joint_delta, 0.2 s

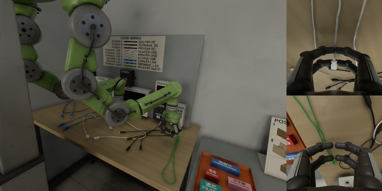R joints 30 -13 47 75 132 133 21, 427 -393 923, 5 0 -100, 17 99 0, 3, tips 19 -9 131, 18 10 130, -18 9 131, -18 -9 130. L joints -29 -4 46 56 140 123 -47, 455 -28 892, -3 -4 -100, 82 -57 0, 0, tips 19 7 130, 18 -5 130, -18 -14 130, -18 14 130. Torso joints 815. Base. Camera -247 -581 1336, 85 46 -28, 49 -87 6

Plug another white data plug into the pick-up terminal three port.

R500500500500500500500499t500500500i500500500m500500500r500500500 L514467500548490513637501t500481484i500529474m500530477r500471478 B500500500
